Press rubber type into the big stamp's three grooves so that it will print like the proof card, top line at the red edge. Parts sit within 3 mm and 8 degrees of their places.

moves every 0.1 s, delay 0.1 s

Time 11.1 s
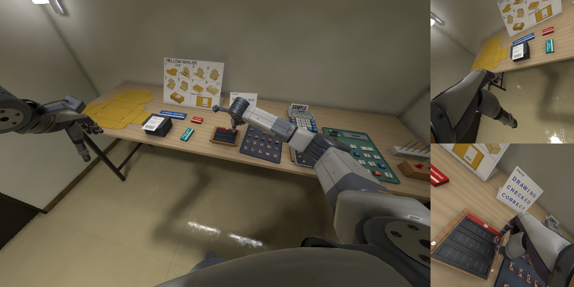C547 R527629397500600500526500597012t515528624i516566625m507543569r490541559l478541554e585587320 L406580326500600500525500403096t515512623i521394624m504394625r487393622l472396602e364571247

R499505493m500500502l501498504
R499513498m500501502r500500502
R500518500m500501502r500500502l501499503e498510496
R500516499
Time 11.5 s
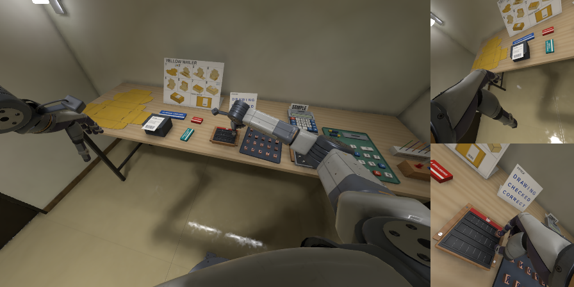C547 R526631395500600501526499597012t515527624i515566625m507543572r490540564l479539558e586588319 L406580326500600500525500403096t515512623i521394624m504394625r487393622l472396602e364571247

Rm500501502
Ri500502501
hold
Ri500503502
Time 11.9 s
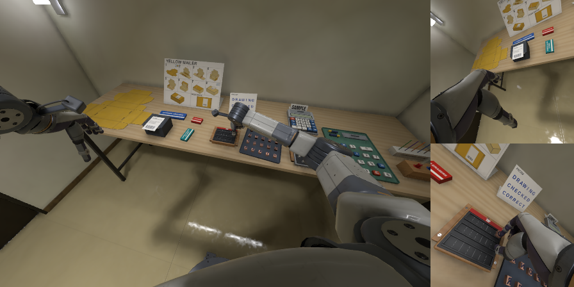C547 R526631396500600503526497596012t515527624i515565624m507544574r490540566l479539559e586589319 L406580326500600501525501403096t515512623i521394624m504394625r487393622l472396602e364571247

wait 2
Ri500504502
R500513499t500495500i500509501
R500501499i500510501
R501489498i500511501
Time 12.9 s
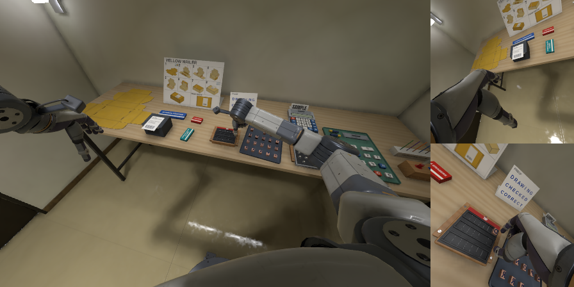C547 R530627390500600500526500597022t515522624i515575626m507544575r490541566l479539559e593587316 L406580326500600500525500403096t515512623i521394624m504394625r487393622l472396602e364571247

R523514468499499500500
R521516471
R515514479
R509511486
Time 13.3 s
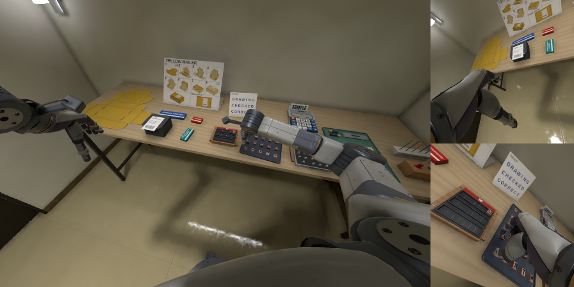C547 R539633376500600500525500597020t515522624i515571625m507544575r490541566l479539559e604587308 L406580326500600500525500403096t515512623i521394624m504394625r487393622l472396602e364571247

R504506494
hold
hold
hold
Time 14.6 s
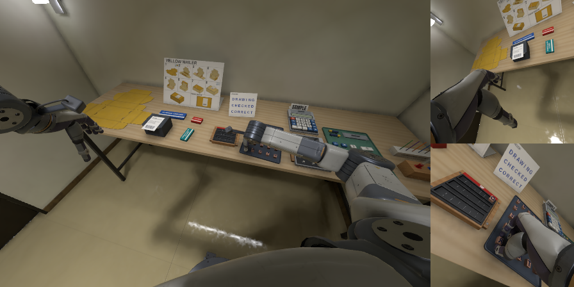C547 R540639375500600500526500597010t515528624i515563625m507544575r490541566l479539559e605588306 L406580326500600500525500403096t515512623i521394624m504394625r487393622l472396602e364571247

Ri501495500
R500498500t500499500i500499500
R500490500t500506498i501493497m500500499r500500499
R499481502t501513496i502487495m500500497r500500497l500500498
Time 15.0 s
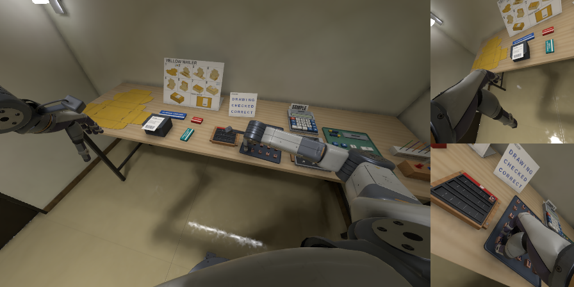C547 R540639374500600499526500597008t515529624i516560626m507544575r490541566l479539559e605588306 L406580326500600500525500403096t515512623i521394624m504394625r487393622l472396602e364571247

R493475511t502518495i503484494
R485474523m500500497r500500497l501500497
R476479535m500500497r500500497l501501497
R471488543m500500497e460503525
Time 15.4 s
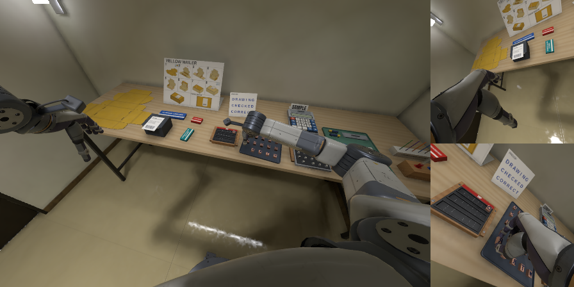C547 R536628381500600500526500597005t515531624i517559625m507544571r490540563l479539557e598586313 L406580326500600500525500403096t515512623i521394624m504394625r487393622l472396602e364571247

R471498544m500500497r500500497l500500498
R475506539t502515495m500500497r500501497l500500498
R481509529
R488509518m500500497r500501497l500501498
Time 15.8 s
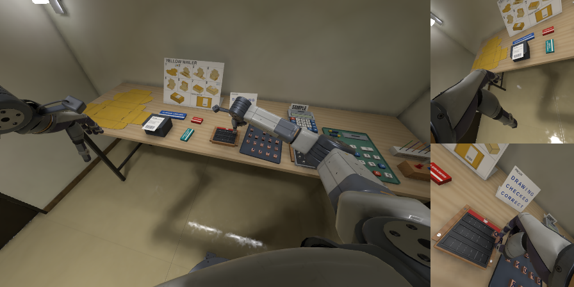C547 R525628398500600499526501597005t515532624i517559625m507544567r490541559l479540554e581587322 L406580326500600500525500403096t515512623i521394624m504394625r487393622l472396602e364571247

R495506509
Rm500500497r500501498l500501498
hold
hold
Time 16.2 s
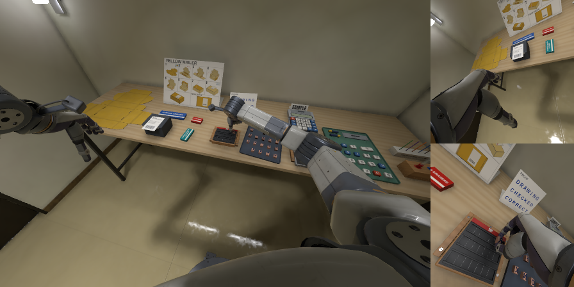C547 R523630402500600499526500597005t515532624i517559625m507544564r490542557l478541552e579587322 L406580326500600500525500403096t515512623i521394624m504394625r487393622l472396602e364571247

Rm500501499r499501499l500501500
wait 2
R501504500500501500500
R502508500500502500500
R502509499500502500500
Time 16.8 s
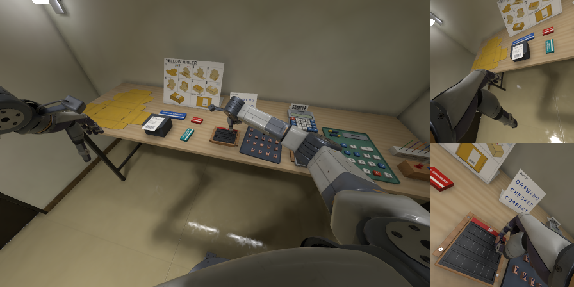C547 R523631401500600500527500596005t515531624i517559625m507545563r489543556l478542551e579588322 L406580326500600500525500403096t515512623i521394624m504394625r487393622l472396602e364571247

R501506500
hold
R500501500t503515495
hold
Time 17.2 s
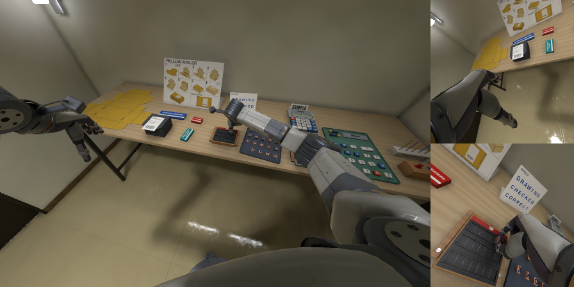C547 R523633401500600500528500596005t516531624i517559625m507545563r489543556l478542551e579588322 L406580326500600500525500403096t515512623i521394624m504394625r487393622l472396602e364571247

hold
Rt502512497i501488496
R500501500t500504499i500496499
Rt500499500i500501500
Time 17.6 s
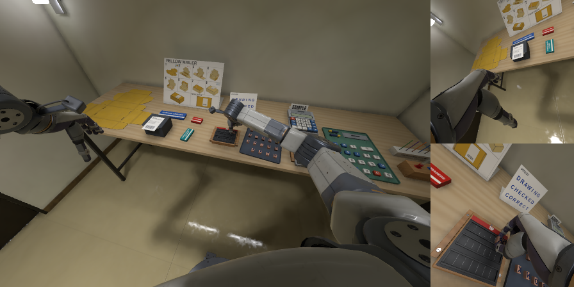C547 R523634401500600500528500596006t517531624i517559625m507545563r489543556l478542551e579588322 L406580326500600500525500403096t515512623i521394624m504394625r487393622l472396602e364571247

R500500500t499497500i500503500
R500499500t500496500i500504500
R500496500
R500492500t500499500i500504500m500499502r500499501l500499501
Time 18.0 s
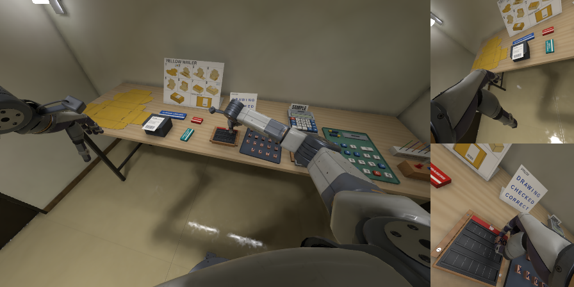C547 R523633401500600500528500596011t516528624i517563625m507545563r489543556l478542551e579588322 L406580326500600500525500403096t515512623i521394624m504394625r487393622l472396602e364571247

R500488498m500499504r500498502
R498490490t499500500i499502500m500500506r500498506l501498505
R497494482i499501500m499500506l501499504
R498500484i499501500m499500506
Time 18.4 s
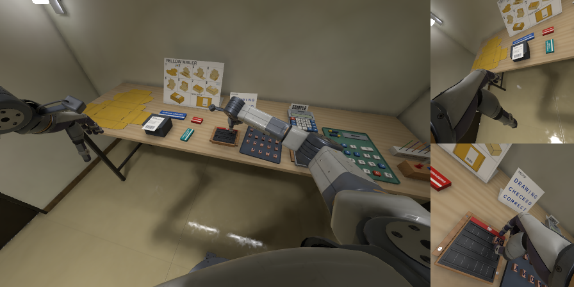C547 R523629399500600500528500596013t516527624i516566625m507544568r490540560l478540554e581587321 L406580326500600500525500403096t515512623i521394624m504394625r487393622l472396602e364571247

R499504492m500499504r500500502l500500502
R499513498m500499503r500500502
R499519500m500500502l500500502
R500516499r500500502
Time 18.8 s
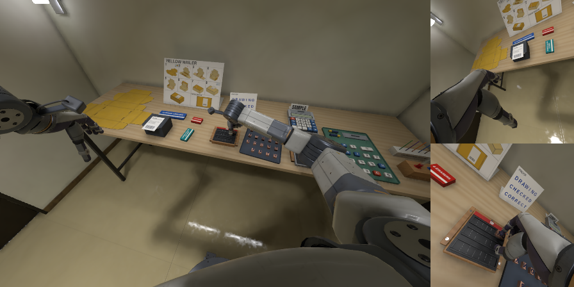C547 R522631396500600501528499596012t515527624i515565625m506543573r490540563l478540557e582588321 L406580326500600500525500403096t515512623i521394624m504394625r487393622l472396602e364571247

R500515499r500500502l501500502
Ri500502501
R500515499
Rr500500501l500499501
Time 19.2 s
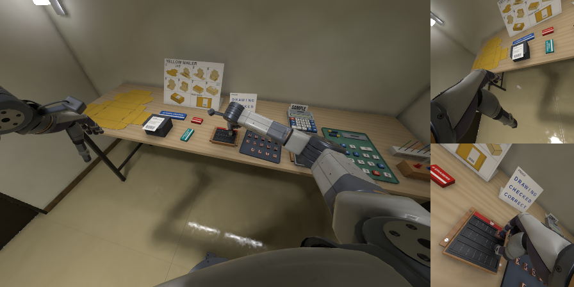C547 R522631397500600503528498596012t515527624i515565624m506544574r490540565l479540559e582589321 L406580326500600501525501403096t515512623i521394624m504394625r487393622l472396602e364572247

hold
Ri500504502
hold
R500513499t500496500i500509502
R500501499i500510501e499502500
R501489501497500500500i500511501
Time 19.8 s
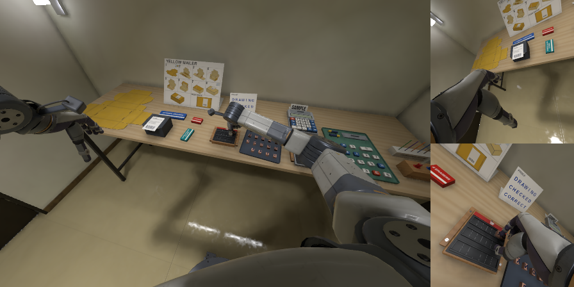C547 R522631396500600501528499596017t515524624i516568626m506544574r490540566l478539560e582589321 L406580326500600501525501403096t515512623i521394624m504394625r487393622l472396602e364571247

R509485508498501500500i499509501
R518486514499503500500i500499500
R528494520500504500500i500496499
R534498526500505501500i500495499
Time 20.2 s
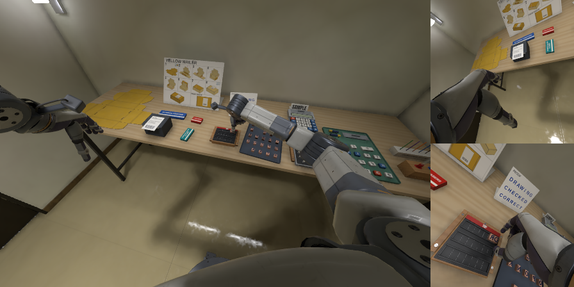C547 R529626401500600500532500595021t515523624i515574626m506544574r490540566l478539560e584585322 L406580326500600500525500403096t515512623i521394624m504394625r487393622l472396602e364571247

R537501528500506500500
R537502528500506500500
R536505527501505500500
R536509526501505500500
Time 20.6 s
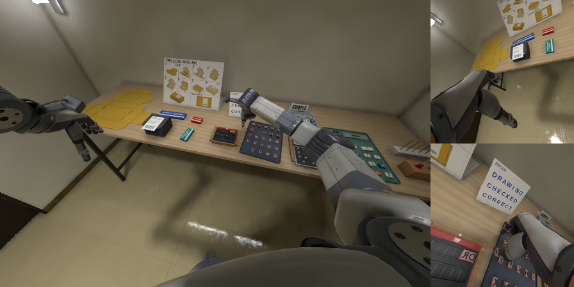C547 R545627412500600500539500592020t515523624i515572625m506544574r490540566l478539560e585582322 L406580326500600500525500403096t515512623i521394624m504394625r487393622l472396602e364571247

R534514525500505500500
R531516524500505500500
R523514518
R514510510501502499500
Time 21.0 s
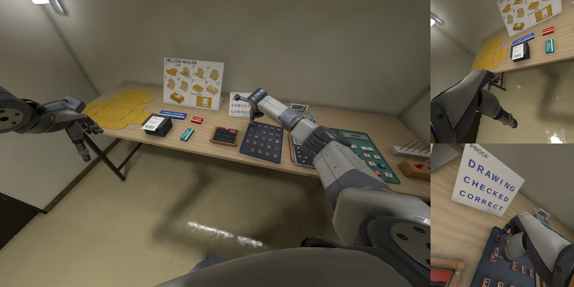C547 R558633421499600499545501589020t515523624i515572625m506544574r490540566l478539560e582582323 L406580326500600500525500403096t515512623i521394624m504394625r487393622l472396602e364571247

R506506504
hold
R500501500
hold
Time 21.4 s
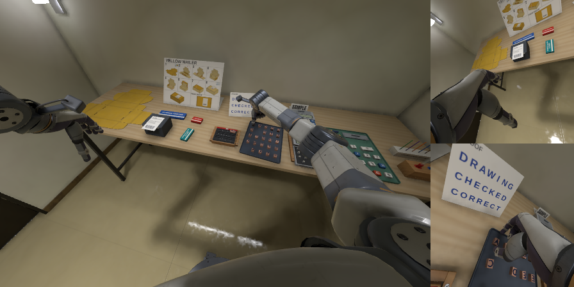C547 R559634423500600500546500589020t515523624i515572625m506544574r490540566l478539560e581582324 L406580326500600500525500403096t515512623i521394624m504394625r487393622l472396602e364571247

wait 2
R500506500t500503500i500495500
R500512500
R500513500t500503500i500495500
R500508500t500503500i500495500
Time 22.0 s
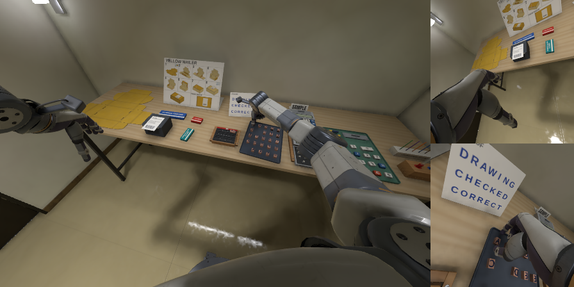C547 R559638423500600500546500589015t515525624i515567625m506544574r490540566l478539560e580583324 L406580326500600500525500403096t515512623i521394624m504394625r487393622l472396602e364571247

R500504500t500503500i500495500
Rt500503500i500495500
Rt499504500i500494500
Ri500495500
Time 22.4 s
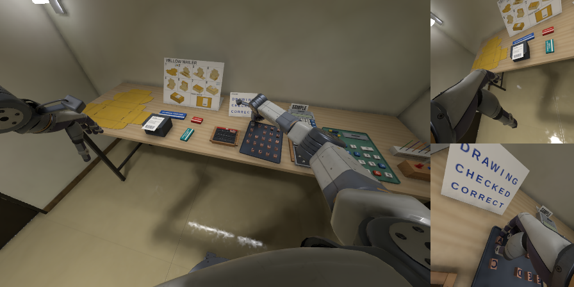C547 R559639423500600500546500589010t515528624i515562626m506544574r490540566l478539560e580584324 L406580326500600500525500403096t515512623i521394624m504394625r487393622l472396602e364571247

Rt500504500i501494500
R500499500t501502500i501496499e499503499
R500491500t501509497i502490496m500500498r500500498l501501498
R497482499t502516495i503485494m500500497r500500497
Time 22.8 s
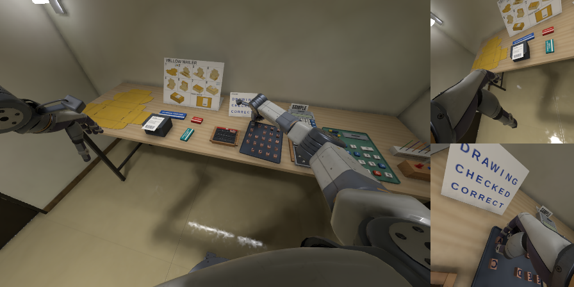C547 R559639423500600500546500589007t515529625i516559626m506544574r490540566l478539560e580584323 L406580326500600500525500403096t515512623i521394624m504394625r487393622l472396602e364571247

R488474494500498500500t501517494i502484493l501501497
R475473487500496500500t501517495i502484494m500500497r500500497
R462479480500494500500m500500497r500500497l501500498
R453487476500493500500t502517495m500500497l500500498
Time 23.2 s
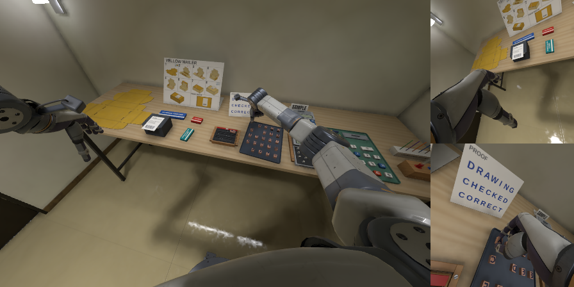C547 R552628419500600500542500591005t515531624i516558625m506544570r490540562l479540557e583582323 L406580326500600500525500403096t515512623i521394624m504394625r487393622l472396602e364571247

R449495474499492500500m500500497r500500497l500500498
R450499474499492500500e490509500
R452504475499493501500m500500497r500501497l500501498
R457507478500493501500
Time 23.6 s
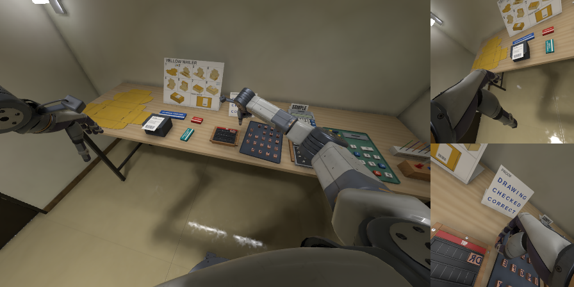C547 R531626408500600500532500595005t515531624i516558625m506544567r490540560l479540554e579585323 L406580326500600500525500403096t515512623i521394624m504394625r487393622l472396602e364571247

R468509484500495500500
R480509490500497500500m500500497r500501498l500501498
R490506495
R497503498499499500500
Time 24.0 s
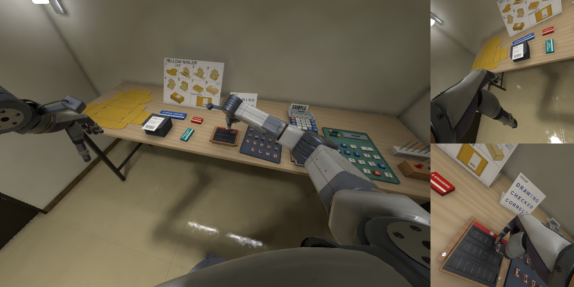C547 R519630403500600500526500597005t515531624i516558625m506544564r490542557l478541552e576587323 L406580326500600500525500403096t515512623i521394624m504394625r487393622l472396602e364571247

hold
Rt503516495m500501500r500501499
hold
hold
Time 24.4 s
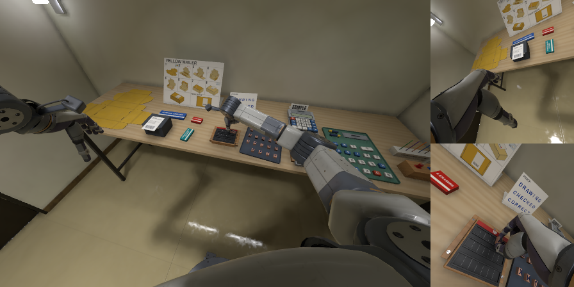C547 R519630402500600500525500597005t515531624i516558625m506545563r490542556l478542551e576587323 L406580326500600500525500403096t515512623i521394624m504394625r487393622l472396602e364571247

R502504501
R503507501
R503508500
R501506500
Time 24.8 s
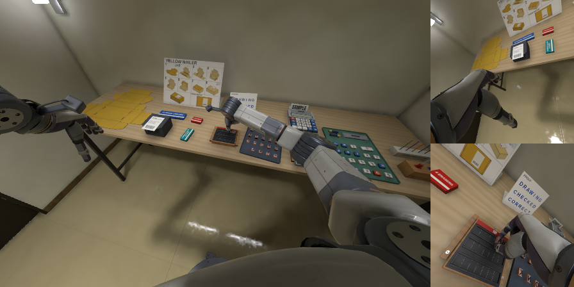C547 R520632402500600499525500597006t516531624i516558625m507545563r490543556l478542551e576588323 L406580326500600500525500403096t515512623i521394624m504394625r487393622l472396602e364571247

hold
hold
hold
Rt500508498i501492498
R500501500t501500500i500499500
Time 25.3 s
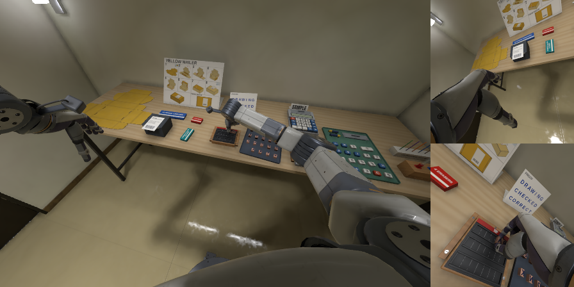C547 R520633402500600499525500597006t516531624i516558625m507545563r490543556l478542551e576588323 L406580326500600500525500403096t515512623i521394624m504394625r487393622l472396602e364571247

Rt500498500i500502500
R500500500t500496500i500504500
R500498500t500496500i500504500
R500496500
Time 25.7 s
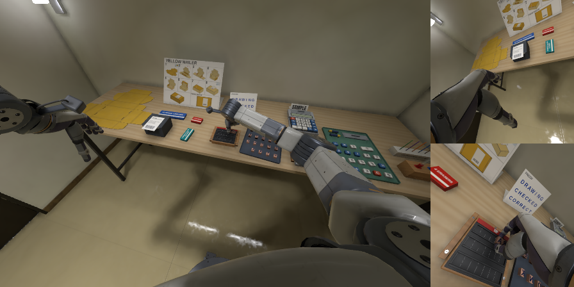C547 R520633402500600500525500597010t516528624i516562626m507545563r490543556l478542551e576588323 L406580326500600500525500403096t515512623i521394624m504394625r487393622l472396602e364571247

R500492500i499504500m500500501r500500501l500500501
R499489499t500501500m500498503r500500503l501498502
R498491490t499501500m500499503r500499504l500499503
R498495481m500499507r500498507l501498505
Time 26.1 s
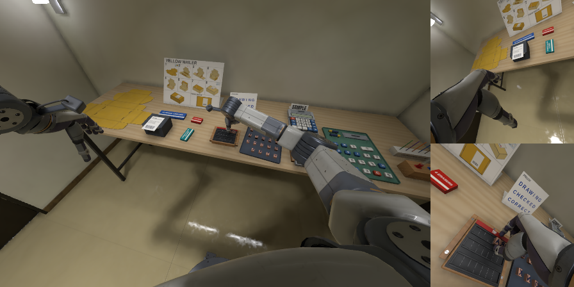C547 R519630402500600500525500597014t516526624i515566626m507544565r490542558l478541553e577587323 L406580326500600500525500403096t515512623i521394624m504394625r487393622l472396602e364571247

R499500484m500500505
R499505492r500500503l500500503
R499513498m500500502r500500502l500500502
R499518500m500500502r500500502
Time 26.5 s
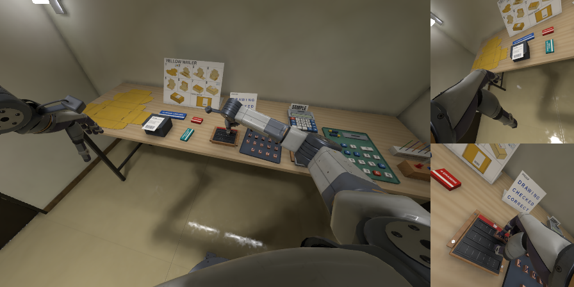C547 R519630397500600500525500597013t515527624i515567626m507544570r490541563l478540557e579588322 L406580326500600500525500403096t515512623i521394624m504394625r487393622l472396602e364571247

R500516499i500501500
R499516498m500500502l501500501
Ri500502500m499500502
Ri500502501
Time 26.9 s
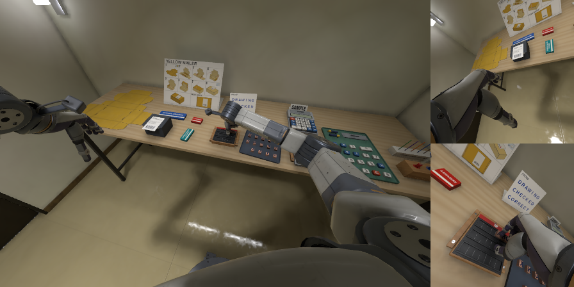C546 R519631398500600502526498597013t515527624i515565625m507543572r490541565l479539559e579589323 L406580326500600501525501403096t515512623i521394624m504394625r487393622l472396602e364571248

Ri500503501
Rm500500501
R499515499
Ri500504502
R499513499t500496500i500508502
R499501499i500510502r500500501l500500501e499502499
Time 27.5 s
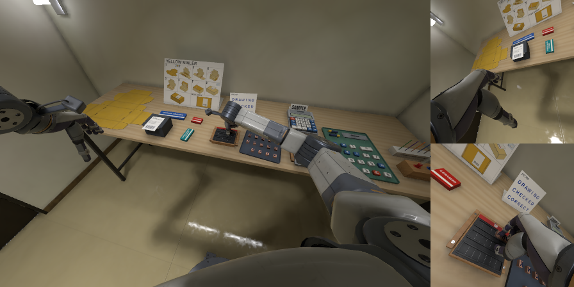C546 R519631398500600502526498597013t515526624i515566625m506543574r490541565l479539559e579588323 L406580326500600501525501403096t515512623i521394624m504394625r487393622l472396602e364571248

R501489498i500511502
R511485494i500509501
R523487486500501500500i500499499
R535494477500502500500i500496499
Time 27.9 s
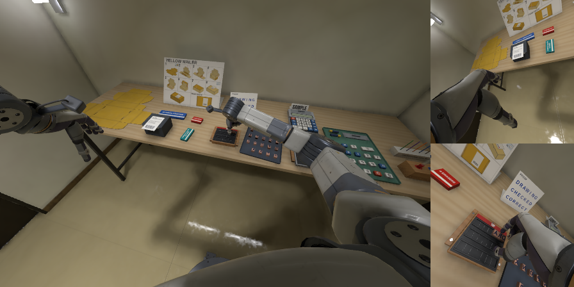C547 R523627394500600500526500597022t515523624i515576626m506543574r490541566l479539560e585587320 L406580326500600500525500403096t515512623i521394624m504394625r487393622l472396602e364571246

R543498473500503500500i500495499
R546500472499503500500
R547501472499503500500
R547500471499503500500
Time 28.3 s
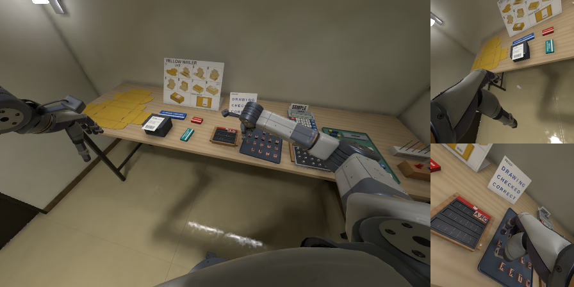C547 R542626382500600500530500595020t515522624i515571625m506543574r490541566l479539560e603584310 L406580326500600500525500403096t515512623i521394624m504394625r487393622l472396602e364571246

R547500471500503500500
R546505471500503500500
R545511472500503500500
R543514473499503500500
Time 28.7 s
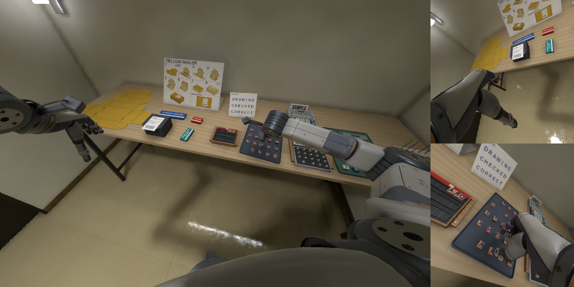C547 R561628370500600501534499594020t515522624i515571625m506543574r490541566l479539560e619577295 L406580326500600500525500403096t515512623i521394624m504394625r487393622l472396602e364571247

R539515475499503500500
R529514482
R518511489500501500500
R508506495
